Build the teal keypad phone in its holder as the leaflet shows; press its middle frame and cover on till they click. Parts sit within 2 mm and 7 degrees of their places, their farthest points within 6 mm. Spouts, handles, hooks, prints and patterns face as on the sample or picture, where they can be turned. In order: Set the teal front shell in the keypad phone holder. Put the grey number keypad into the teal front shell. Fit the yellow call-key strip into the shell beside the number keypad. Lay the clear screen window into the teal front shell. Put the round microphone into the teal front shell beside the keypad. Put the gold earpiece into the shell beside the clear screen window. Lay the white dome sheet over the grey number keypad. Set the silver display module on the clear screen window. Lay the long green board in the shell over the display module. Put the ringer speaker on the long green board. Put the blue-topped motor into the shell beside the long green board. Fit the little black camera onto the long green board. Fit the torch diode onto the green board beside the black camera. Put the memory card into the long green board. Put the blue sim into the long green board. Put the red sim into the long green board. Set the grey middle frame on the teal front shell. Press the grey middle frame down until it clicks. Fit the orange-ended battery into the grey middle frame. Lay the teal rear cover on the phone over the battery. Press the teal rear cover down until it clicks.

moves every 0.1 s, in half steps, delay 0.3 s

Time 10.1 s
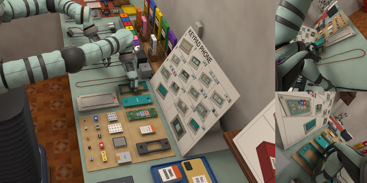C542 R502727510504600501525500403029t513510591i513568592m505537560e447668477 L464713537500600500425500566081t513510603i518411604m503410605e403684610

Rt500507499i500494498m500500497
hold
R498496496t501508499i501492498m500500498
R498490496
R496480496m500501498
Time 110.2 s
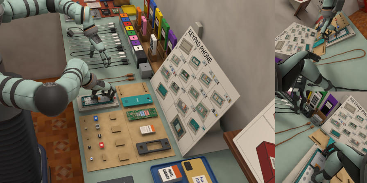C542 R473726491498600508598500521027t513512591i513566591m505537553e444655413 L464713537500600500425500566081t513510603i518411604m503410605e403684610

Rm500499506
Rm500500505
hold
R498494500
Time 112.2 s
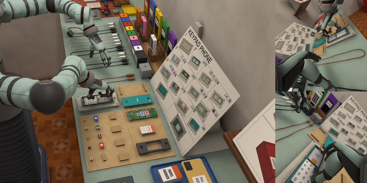C542 R469724486497600500598503521030t513510591i513568591m505536562e443651412 L464713537500600500425500566081t513510603i518411604m503410605e403684610

R498502498
R498506500
R498506500
R498504500
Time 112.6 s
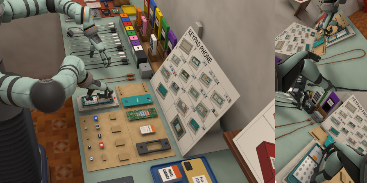C542 R469725486497600498598504521030t513510591i513568591m505536562e443651412 L464713537500600500425500566081t513510603i518411604m503410605e403684610

hold
hold
R496498500e503498508
R494498501e503498508
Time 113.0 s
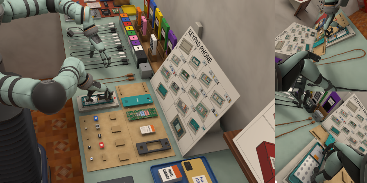C542 R469726486497600498598504521030t513510591i513568591m505536562e443652412 L464713537500600500425500566081t513510603i518411604m503410605e403684610

R494496503e503500508
R494496503i499500500
R494496503
R494498503
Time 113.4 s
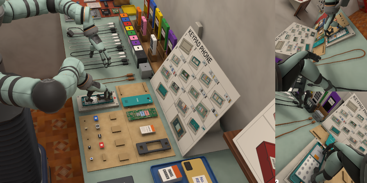C542 R468726486497600498598504521030t513510591i513568591m505536562e443651413 L465713537500600500425500566081t513510603i518411604m503410605e404684610

hold
R496496500
R498492500
R498486498
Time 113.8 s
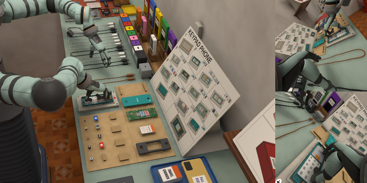C542 R468726487497600498598504521030t513510591i513568591m505536562e444651414 L464713537500600500425500566081t513510603i518411604m503410605e404684610

R499478492
R501472486
R501480488
hold
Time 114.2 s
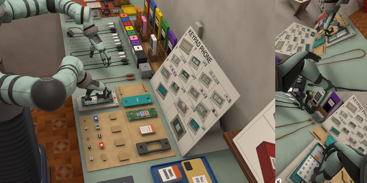C542 R468724486497600498598504521030t513510591i513568591m505536562e443650412 L464713537500600500425500566081t513510603i518411604m503410605e404684610

hold
hold
R492502503498502498500
R488508503496502498500
R488510503494500499500
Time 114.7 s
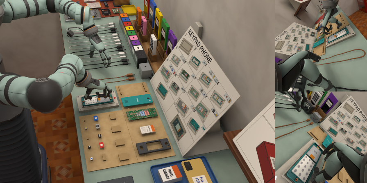C542 R468722485497600498598504521030t513510591i513568591m505536562e441649410 L464713537500600500425500566081t513510603i518411604m503410605e404684610

R488508503494500499500
hold
R496498500
hold
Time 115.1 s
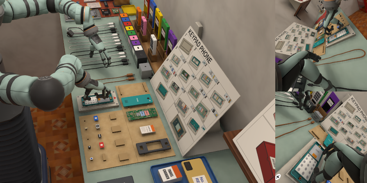C542 R466724485498600495598503520030t513510591i513568591m505536562e443649414 L464713537500600500425500566081t513510603i518411604m503410605e404684610

R498498500
hold
R498502500
R498506500
R498506500
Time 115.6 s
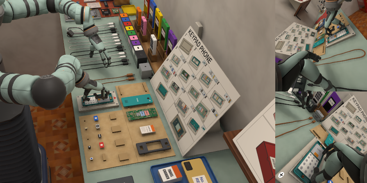C542 R466724485498600494598503520030t513510591i513568591m505536562e443649414 L464713537500600500425500566081t513510603i518411604m503410605e404684610

R498504500
R498502498
hold
R496498500
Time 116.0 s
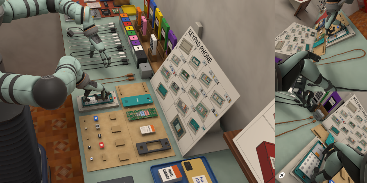C542 R466726485498600494598503520030t513510591i513568591m505536562e444650415 L464713537500600500425500566081t513510603i518411604m503410605e404684610

R496498504
hold
R498498504
R496498504
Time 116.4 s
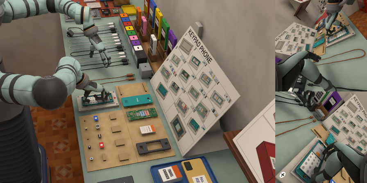C542 R466726486498600494598503520030t513510591i513568591m505536562e444650415 L464713537500600500425500566081t513510603i518411604m503410605e404684610

R496496504
R496496504
R496496504
hold
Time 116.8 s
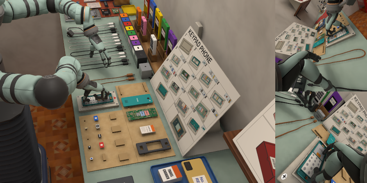C542 R466726486498600494598503520030t513510591i513569591m505536562e444650416 L464713537500600500425500566081t513510603i518411604m503410605e404684610

hold
R498492500
R498486498
R499478492
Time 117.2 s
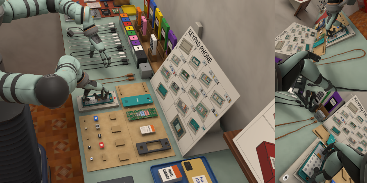C542 R465726487498600494598503520030t513510591i513569591m505536562e445650416 L464713537500600500425500566081t513510603i518411604m503410605e404684610

R501472486
R501480488
hold
hold
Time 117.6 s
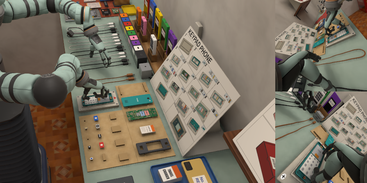C542 R466722485498600494598503520030t513510591i513569591m505536562e443648414 L464713537500600500425500566081t513510603i518411604m503410605e404684610

hold
R518490496500498498500t500503499i501495500
R541484492502498496500
R567488490504498496500t500506500i500495500
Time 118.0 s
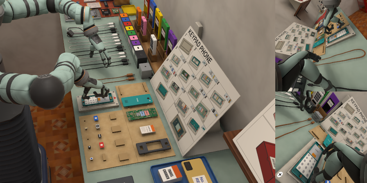C542 R466722485498600494598503520030t513510591i513569591m505536562e442648413 L465713537500600500425500566081t513510603i518411604m503410605e404684610

R589496486504498496500t500505500i500495500
R599498485504498496500i500495500
R599496485506498495500i501495500
R599496485i501495500
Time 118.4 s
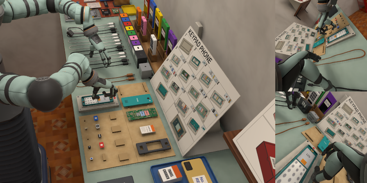C542 R480720483500600496598501522022t513515591i514563592m505536562e442649411 L464713537500600500425500566081t513510603i518411604m503410605e404684610

R595498486503498494500t501502500i501495500
R575508489505498493500t501504500i501495500
R549516492t500504500i500495500
R524512496502500496500t500504500i500495500
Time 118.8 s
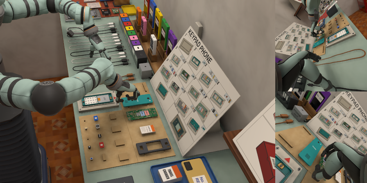C542 R503720480502600499597498523016t514517591i515556592m505536562e444653412 L464713537500600500425500566081t513510603i518411604m503410605e404684610

Rt500504500i500495500
Rt501504500i501495500
Rt501504500i501495500
Rt501504500i501495500
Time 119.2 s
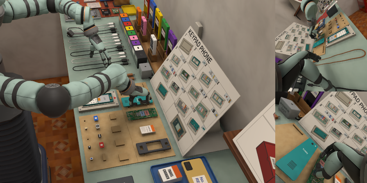C542 R510723479505600501597495524008t514522591i515550592m505536562e445656413 L465713537500600500425500566081t513510603i518411604m503410605e404684610

Rt500504500i500495500
Rt500504500
Rt500504500
Rt500505500
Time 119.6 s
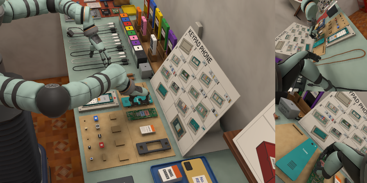C542 R510723479505600501597495524001t515527591i516545592m505536562e445656413 L464713537500600500425500566081t513510603i518411604m503410605e404684610

R498496502t500505500
Rt500505500
Rt500505499
Rt500502498i501497498
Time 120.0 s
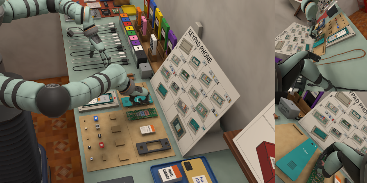C542 R510723479505600501597495524000t515532591i516543592m505536562e445656414 L464713537500600500425500566081t513510603i518411604m503410605e404684610

Rt500502498m500500498
hold
R498496500500498500500m500500497
hold
Rm500500498
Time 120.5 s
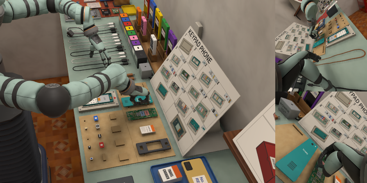C542 R510723479505600501597495524000t515534590i517543592m505536561e445656414 L464713537500600500425500566081t513510603i518411604m503410605e404684610

hold
Rm500501499
R496496500
Rm500500499
Rt500501499
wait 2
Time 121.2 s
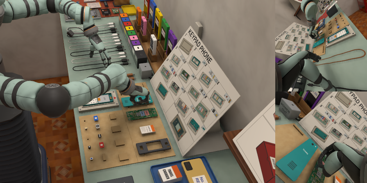C542 R510723479505600501597495525000t514533590i517542591m505537557e445656413 L464713537500600500425500566081t513510603i518411604m503410605e404684610

Ri500498499
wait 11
R498486498502516500500t500499500i500501500m500500501
R498476498502532500500t499490501i499512501m500500502
R498480498500536500500t498481502i497523501m500500504
R500492496500536502500t498479501i497524500m500500504e511490531
R499498494500538502500m500500503
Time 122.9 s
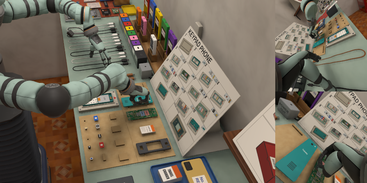C542 R510721479505600501599495516000t514532590i516543592m505537558e445655415 L465713537500600500425500566081t513510603i518411604m503410605e404684610

R499496494500538500500t500493499i499507499
R499498494500538500500t500498499
R499496494500538500500
R499496494500538500500
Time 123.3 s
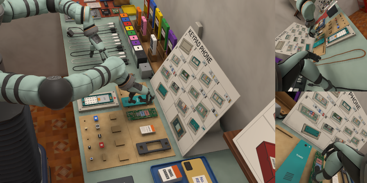C542 R510720478504600501599496488028t512511592i513568592m505536562e447653420 L464713537500600500425500566081t513510603i518411604m503410605e403684610

R499496494502536500500
R499496494502536500500
R499496494500538500500
R499496494500538500500
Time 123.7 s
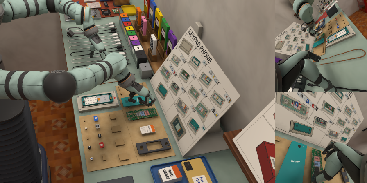C542 R511720476504600500591497459029t513511591i513569592m505536562e449652426 L465713537500600500425500566081t513510603i518411604m503410605e403684610

R497496494500536500500
R497498494502536500500
R499498494502538500500
R499496492500538500500
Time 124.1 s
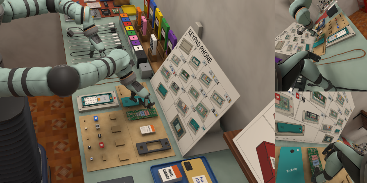C542 R511720475504600500576497435029t512511591i513569592m505536562e450652432 L464713537500600500425500566081t513510603i518411604m503410605e403684610

R499496492500536500500
R499498494502536500500
R499504494502538500500
R497512494500538500500
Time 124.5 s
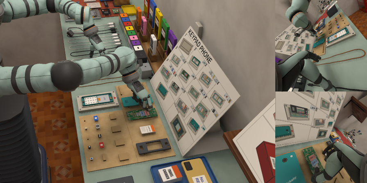C542 R511720474504600500554498416029t512511591i513569592m505536562e451653438 L464713537500600500425500566081t513510603i518411604m503410605e403684610

R498518496500534498500
R498510498500520498500
R498502498500506500500
hold
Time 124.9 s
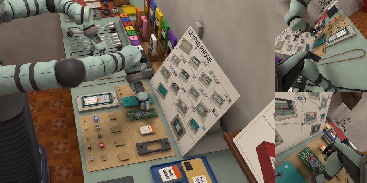C542 R511722473504600500528499404029t512511591i513569592m505536562e452657445 L464713537500600500425500566081t513510603i518411604m503410605e403684610

R496496500500500500500
hold
R498498498
R498508498
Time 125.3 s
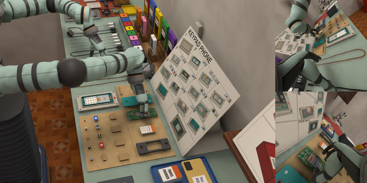C542 R512724472504600500522499403029t512511591i513569592m505536562e452657446 L464713537500600500425500566081t513510603i518411604m503410605e403684610

R496518498
R496518498
R496514498
R498510500
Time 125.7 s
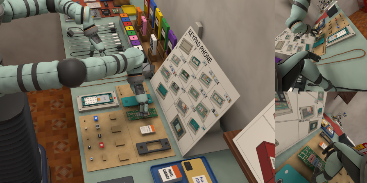C542 R511725472504600500522499403029t512511591i513569592m505536562e453659446 L464713537500600500425500566081t513510603i518411604m503410605e403684610

R498504500
hold
hold
hold
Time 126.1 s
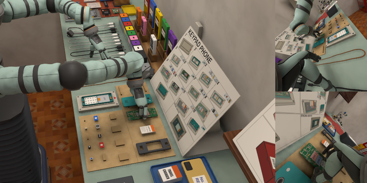C542 R511729472504600500522499403029t512511591i513569592m505536562e453660446 L464713537500600500425500566081t513510603i518411604m503410605e403684610

hold
Rt501506500i500495500
hold
Ri501495500
Rt500501499i500498499
Rt500503499i501495499m500500499
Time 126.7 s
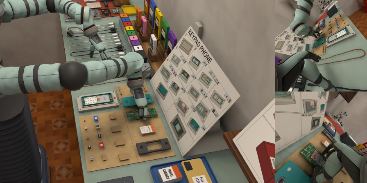C542 R511729472504600500522499403026t513513591i513567592m505536562e453660446 L464713537500600500425500566081t513510603i518411604m503410605e403684610

Rt500505499i501494498m500500497
hold
Rt500506499i501494498m500500497
Rm500500497
hold
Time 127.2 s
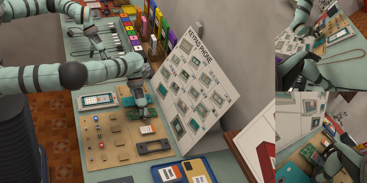C542 R511729472504600500522499403027t513512591i513566592m505536559e453660446 L464713537500600500425500566081t513510603i518411604m503410605e403684610

hold
R498494498m500500497
R498490498
R496484500
R492476501m500501498
R476464506
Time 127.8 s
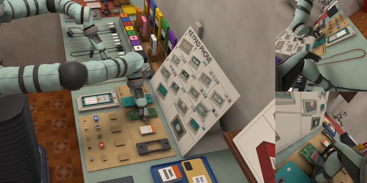C542 R511729472504600500522499403027t513512591i513566591m506537555e453660446 L464713537500600500425500566081t513510603i518411604m503410605e403684610

R455456514
R428464526500502500500
R405476534
R395488537e495484494
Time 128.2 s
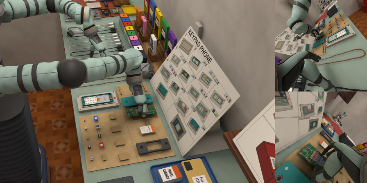C542 R508723474504600500523499403027t513512591i513566591m506538553e452654444 L465713537500600500425500566081t513510603i518411604m503410605e403684610

R395496539e498494502
R395508539e501502514
R399516537500502502500e504510518
R420520529e506518520
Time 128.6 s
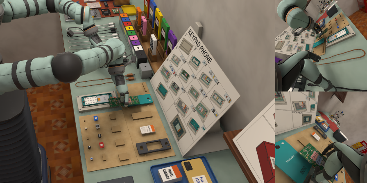C542 R488719481505600500522499402027t513512591i513566591m506538553e450649442 L464713537500600500425500566081t513510603i518411604m503410605e403684610

R444522521e506520520
R469514511e505518512
hold
hold
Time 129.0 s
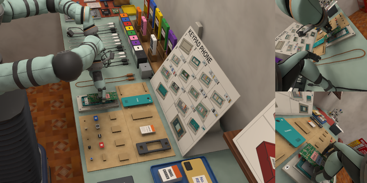C542 R469723488505600500521499402027t513512591i513566591m506538553e451651445 L464713537500600500425500566081t513510603i518411604m503410605e403684610

hold
hold
hold
hold
